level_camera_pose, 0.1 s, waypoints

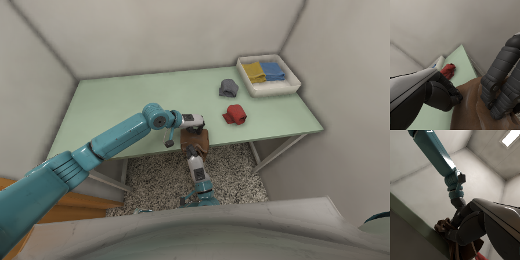R -21 523 235, -22 41 89, -10 -91 39, 5, tips 16 31 125, 21 50 126, 9 51 126. L 13 521 315, 20 98 8, -89 21 -39, 0, tips 12 -45 122, 21 -47 124, 5 -50 126. Base. Head -5 58. Camera 1350, 0 85 53, 100 0 0
R495631309478541589490409539005t500500500i500500500m500500500 L503630329520598508411521461000t500500500i500500500m500500500 B500500500 E500500

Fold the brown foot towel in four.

R495631309478541589490409540000t504535484i497478488m497488493 L503631329519598508410521461000t507474487i497519490m500511493 B500499500 E498499
